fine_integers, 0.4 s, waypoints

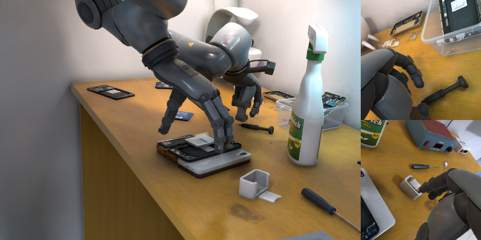R 423 -200 92, 0 0 -100, 86 -50 0, 96, tips 17 -13 122, 29 106 123, 6 107 125, -18 107 121. L 584 83 25, 1 0 -100, -50 -87 -1, 13, tips 17 -25 108, 26 -66 109, 6 -44 75, -13 -40 67. Base. Camera 324 -954 377, 9 94 -32, 100 -8 4
42258,-19976,9215,-27234,-15641,-99,9600,1685,-1270,12193,2906,10598,12349,560,10701,12461,-1797,10681,12108,58410,8346,2527,-30298,8116,-147,1280,1736,-2530,10799,2567,-6568,10901,560,-4351,7458,-1311,-4035,6667,0,0,0

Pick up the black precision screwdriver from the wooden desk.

42242,-19940,9240,-27238,-15644,-99,9600,1682,-1267,12195,2905,10593,12350,560,10697,12462,-1797,10676,12109,58234,8624,-537,-30301,8127,-148,955,1744,-2666,10783,2543,-6585,10878,560,-4373,7506,-1311,-4015,6721,0,0,1
